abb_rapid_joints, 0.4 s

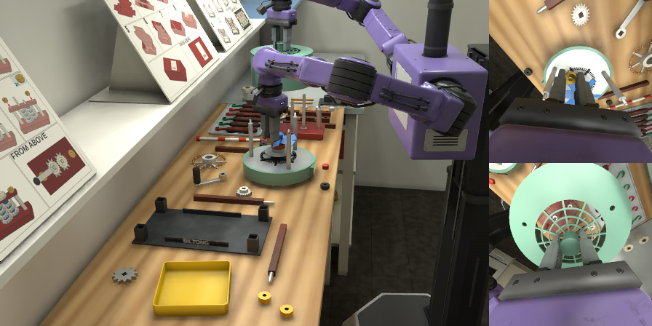R joints 149 58 54 91 69 134 -74, 470 -356 319, 0 0 -100, 79 -62 0, 35. L joints 115 26 72 93 82 100 77, 503 67 154, 0 -1 -100, 72 -70 0, 21. Torso joints 728. Base. Camera 471 1472 704, 7 -91 -41, -100 -6 -3
T_ROB_R: MoveAbsJ [149.0,57.8,53.6,90.9,68.8,134.1,-74.3], vmax, fine, tool0;
T_ROB_R: g_MoveTo 34.8;
T_ROB_L: MoveAbsJ [115.2,26.2,72.1,92.9,81.7,99.8,77.0], vmax, fine, tool0;
T_ROB_L: g_MoveTo 20.8;
Set_torso [727.6];
Set_base [0.0,0.0,0.0];

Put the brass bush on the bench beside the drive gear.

T_ROB_R: MoveAbsJ [149.1,57.7,53.6,90.9,68.8,134.2,-74.3], vmax, fine, tool0;
T_ROB_R: g_MoveTo 24.9;
T_ROB_L: MoveAbsJ [109.1,33.9,66.7,95.9,77.6,91.3,69.3], vmax, fine, tool0;
T_ROB_L: g_MoveTo 0.0;
Set_base [-0.1,0.0,0.0];
